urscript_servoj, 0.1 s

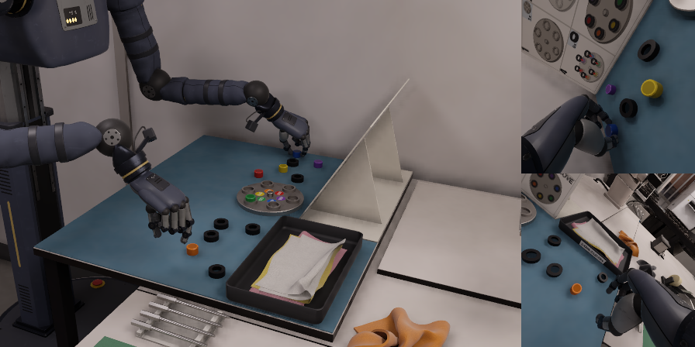R joints 13 43 -33 108 21 -62 38, 503 -251 74, 0 0 -100, 100 5 0, 27, tips 15 18 124, 15 76 126, 6 44 74, -10 41 66, -22 39 60. L joints 6 13 3 88 -10 -57 -3, 534 400 16, -2 42 -91, -100 -5 0, 10, tips 15 -28 125, 16 -64 126, 6 -43 74, -10 -40 66, -21 -39 60. Torso joints 771. Base. Camera 1059 -1116 670, -35 84 -41, 92 40 2
servoj([0.2227, 0.7510, -0.5809, 1.8789, 0.3617, -1.0871, 0.6658]) # right
rq_move(184) # right
set_thumb([0.015, 0.018, 0.124]) # right
set_index([0.015, 0.076, 0.126]) # right
set_middle([0.006, 0.044, 0.074]) # right
set_ring([-0.010, 0.041, 0.066]) # right
set_little([-0.022, 0.039, 0.060]) # right
servoj([0.1060, 0.2338, 0.0573, 1.5385, -0.1707, -1.0003, -0.0608]) # left
rq_move(227) # left
set_thumb([0.015, -0.028, 0.125]) # left
set_index([0.016, -0.064, 0.126]) # left
set_middle([0.006, -0.043, 0.074]) # left
set_ring([-0.010, -0.040, 0.066]) # left
set_little([-0.021, -0.039, 0.060]) # left
set_torso([0.771])
set_base([0.000, 0.000, 0.0000])

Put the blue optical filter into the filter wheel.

rq_move(185) # right
set_index([0.015, 0.077, 0.125]) # right
set_middle([0.006, 0.043, 0.075]) # right
set_ring([-0.010, 0.040, 0.066]) # right
set_little([-0.021, 0.039, 0.060]) # right
servoj([0.1048, 0.2351, 0.0580, 1.5647, -0.1668, -1.0246, -0.0662]) # left
rq_move(255) # left
set_thumb([0.015, -0.038, 0.122]) # left
set_index([0.017, -0.054, 0.123]) # left
set_middle([0.006, -0.043, 0.072]) # left
set_ring([-0.010, -0.040, 0.063]) # left
set_little([-0.020, -0.039, 0.057]) # left
set_base([0.000, 0.000, -0.0001])
